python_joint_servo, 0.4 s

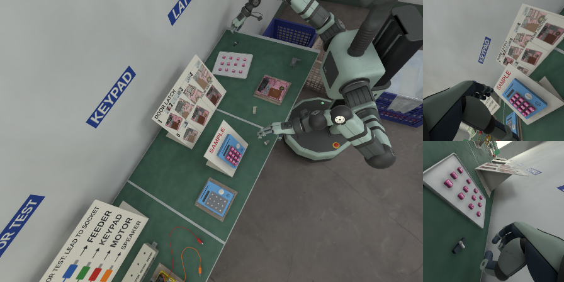R joints 133 19 -56 78 -71 -2 -44, 558 -465 86, 34 -16 -93, 78 59 18, 9, tips 14 24 90, 15 55 91, 5 37 62, -9 34 56. L joints 151 76 73 120 71 12 -63, 494 345 235, 49 16 -86, -86 21 -46, 81, tips 13 10 103, 18 -89 104, 3 -89 105, -11 -90 102. Torso joints 531. Base. Camera 610 683 1093, 15 -38 -91, -98 7 -19
right.servo_j([2.321, 0.334, -0.974, 1.354, -1.232, -0.037, -0.771])
right.gripper.move(0.009)
right.move_thumb(0.014, 0.024, 0.090)
right.move_index(0.015, 0.055, 0.091)
right.move_middle(0.005, 0.037, 0.062)
right.move_ring(-0.009, 0.034, 0.056)
left.servo_j([2.630, 1.324, 1.271, 2.098, 1.238, 0.213, -1.096])
left.gripper.move(0.081)
left.move_thumb(0.013, 0.010, 0.103)
left.move_index(0.018, -0.089, 0.104)
left.move_middle(0.003, -0.089, 0.105)
left.move_ring(-0.011, -0.090, 0.102)
torso.move(0.531)
base.move(0.000, 0.000, 0.000)

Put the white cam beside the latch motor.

right.servo_j([2.139, 0.636, -0.560, 0.776, -1.216, -0.660, -0.432])
right.move_index(0.014, 0.054, 0.091)
left.servo_j([2.631, 1.326, 1.271, 2.099, 1.239, 0.213, -1.097])
